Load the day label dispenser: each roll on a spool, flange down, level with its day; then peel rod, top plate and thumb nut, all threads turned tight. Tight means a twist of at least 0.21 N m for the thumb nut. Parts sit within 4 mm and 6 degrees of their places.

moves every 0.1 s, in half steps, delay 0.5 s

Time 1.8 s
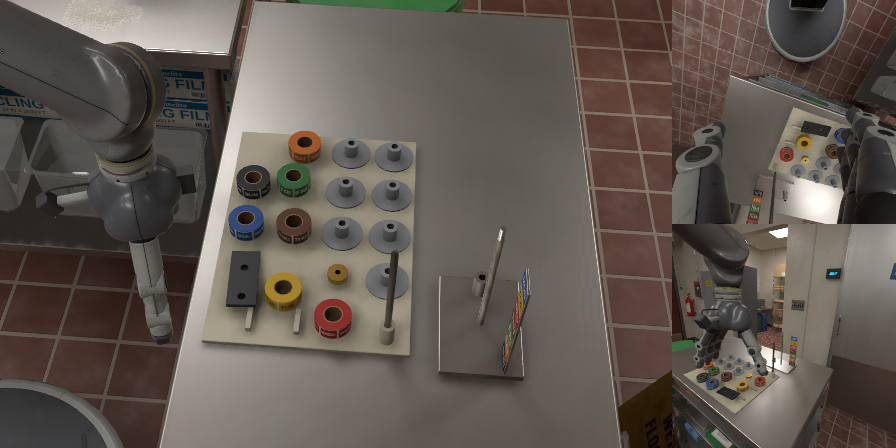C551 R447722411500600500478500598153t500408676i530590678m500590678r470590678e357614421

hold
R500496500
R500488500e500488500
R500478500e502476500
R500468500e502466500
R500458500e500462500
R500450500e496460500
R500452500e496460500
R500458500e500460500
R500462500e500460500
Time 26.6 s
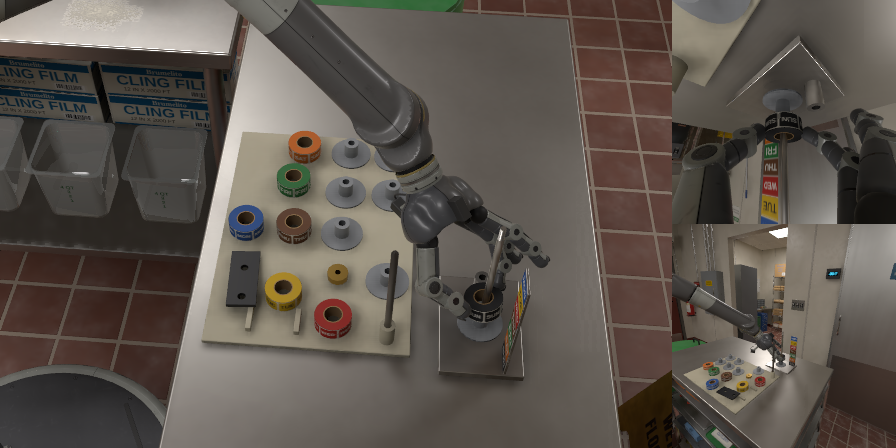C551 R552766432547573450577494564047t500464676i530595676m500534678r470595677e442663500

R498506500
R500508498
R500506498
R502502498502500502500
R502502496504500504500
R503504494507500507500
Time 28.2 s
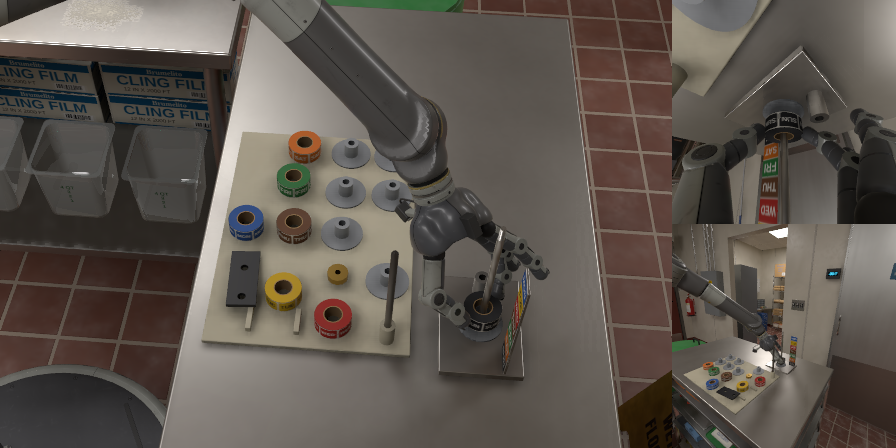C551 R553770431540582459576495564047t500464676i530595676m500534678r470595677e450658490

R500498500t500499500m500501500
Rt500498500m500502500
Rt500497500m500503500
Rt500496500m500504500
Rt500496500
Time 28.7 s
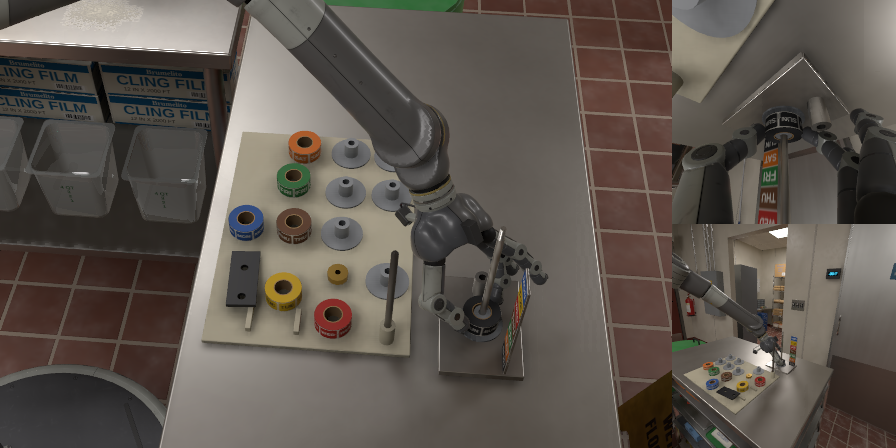C551 R553773431539583460576495564047t500463676i530595676m500534678r470595677e451659489

Ri500513493r500513493
R498494502i500518490r500520488
R495470506i500523486m500501500r500522486
R487446515i500516489r500516489
R464450541i500512491r500511491
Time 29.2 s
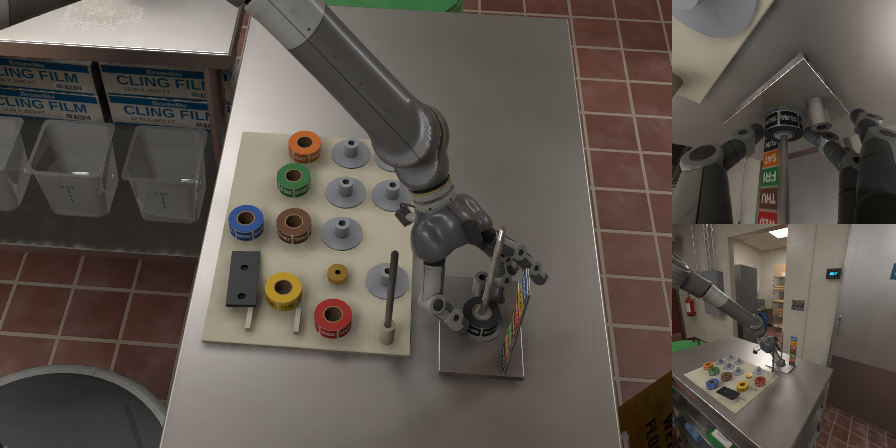C551 R553773431539583460576495564055t500460676i530595676m500538678r470595677e451659489

R438470564t500504500i500507494m500496500r500508494e446462563
R418484562500498500500t500512500m500488500e440458563
R409490548502496500500t500503499i500502498m500495499r500501499
R411500532502496502500t500502500i500502498m500498500r500501499
R420514520500496502500t500505500m500496500
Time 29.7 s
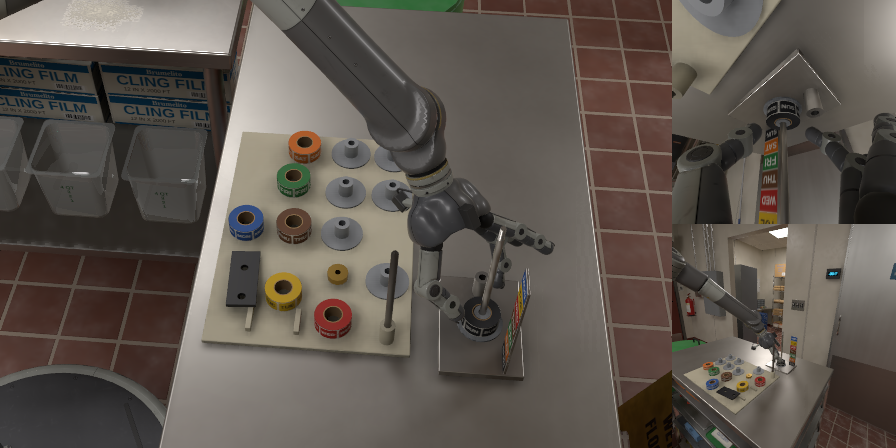C551 R550765434539583460576495564059t500458676i530619662m500540678r470619662e449653491

R442522515t500504500m500496500r500501499
R467520509t500505500m500495500
R486512503t500501500i500502498
Rt500505499i500500499m500493498r500497503
R500500500502500500500t500501500i500502498m500498500r500500501
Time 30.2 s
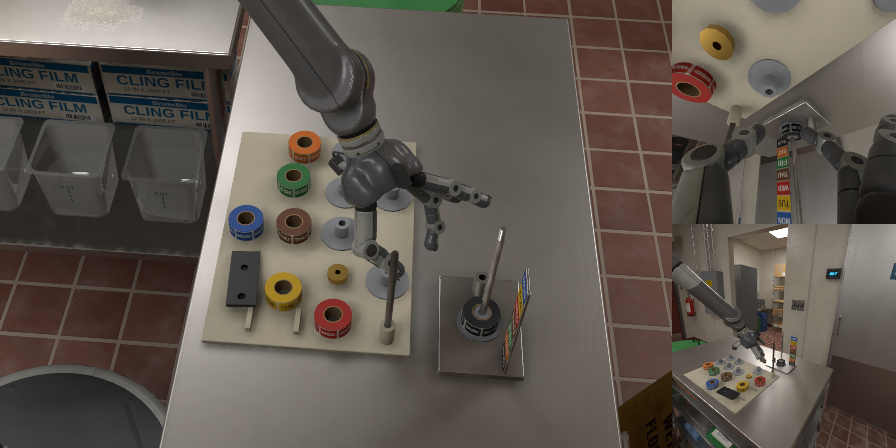C551 R529762447541583463574494567047t500463676i530622659m500533678r470624658e435638503

Rt500504499i500502498m500494499r500497502
Rt500500501i500503497m500503501r500501499
R500502500i500505496r500502498
R500518500r500503497
R502534500r500505496
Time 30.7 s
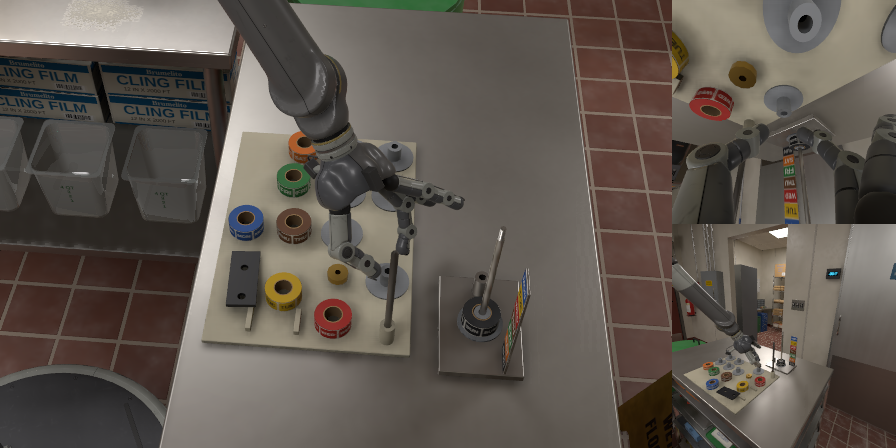C551 R520766449541583463573494568034t500469675i530620661m500526677r470624658e432636505

R502536498i500504496
R500530500t500505499m500496500r500504496
R498520502t500506499i500502498
R498512500t500506500m500495500
Rt500505500m500495500
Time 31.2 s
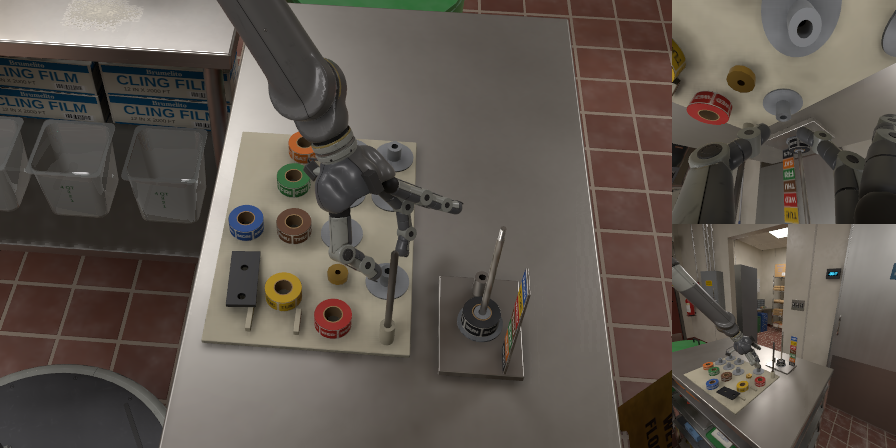C551 R520768449541584464573494568035t500470676i530621660m500527678r470622660e433636504

R502502500t500504500m500496500
R500502500t500505500m500495500
R500500500t500505500m500495500
R500484500t500501499m500497499r500504496
R500466500t500504498i500501499m500492497r500502498
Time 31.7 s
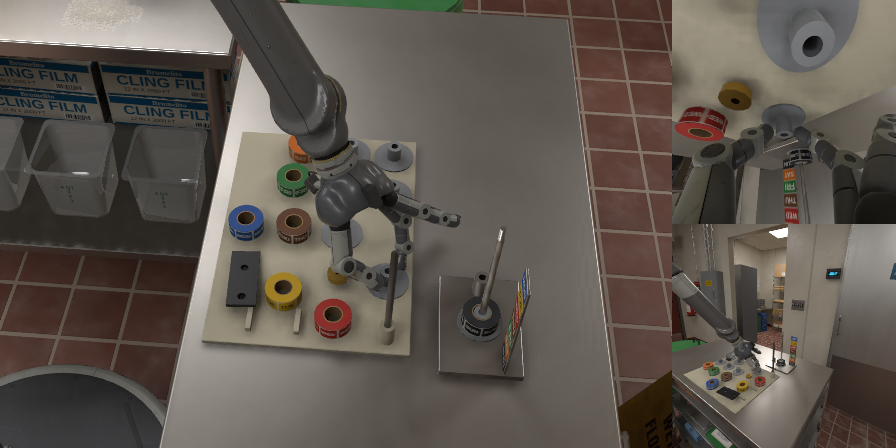C551 R520775449541584463574494567026t500475676i530621660m500523678r470620661e435642504

R500448500t500507497i500496503m500487495r500497502
R500440500500500502500t500508497i500493506r500494505
R498450500t500509497i500492506m500487495r500494505
R500464498i500494504r500496503
R502482500r500496502
